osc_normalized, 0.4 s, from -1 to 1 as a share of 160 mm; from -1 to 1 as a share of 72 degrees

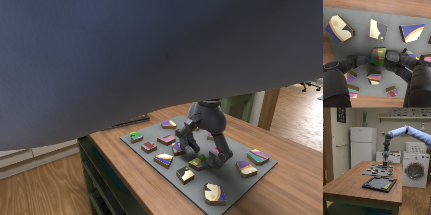R 656 -300 40, 0 3 -100, 0 100 3, 42, tips 0 -33 159, 15 31 160, -15 31 160. Base. Camera 259 -584 403, 60 70 -39, 76 -65 0

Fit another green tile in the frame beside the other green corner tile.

[0.007, 0.010, -0.025, 0.000, 0.000, 0.000, 0.46, 0.000, 0.000, 0.000, 0.000, 0.000, 0.000, 0.000, 0.000, 0.000, 0.000, 0.000, 0.000]
